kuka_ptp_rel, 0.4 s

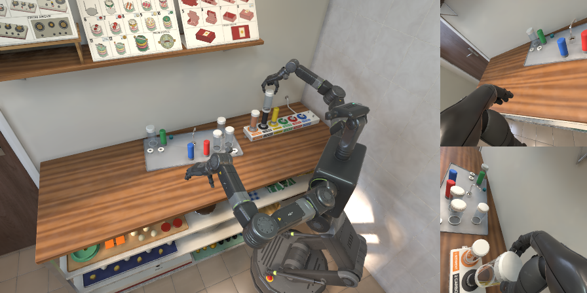R joints 118 66 -98 68 99 -73 -11, 539 -497 1155, 0 -3 -100, 98 21 0, 50, tips 15 12 124, 23 77 125, 6 77 125, -10 43 56, -22 42 51. L joints 118 66 -101 103 81 -71 38, 511 339 1109, 0 0 -100, -100 0 0, 96, tips 15 12 123, 21 -106 124, 4 -106 125, -13 -107 122, -28 -104 102. Torso joints 306. Base. Camera 56 1009 2064, 36 -65 -68, -86 -52 4

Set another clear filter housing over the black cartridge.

R: PTP_REL {A1 -7.13, A2 0.07, A3 2.71, A4 -4.38, A5 9.21, A6 0.71, A7 -19.88}
R: GRIP(35.2)
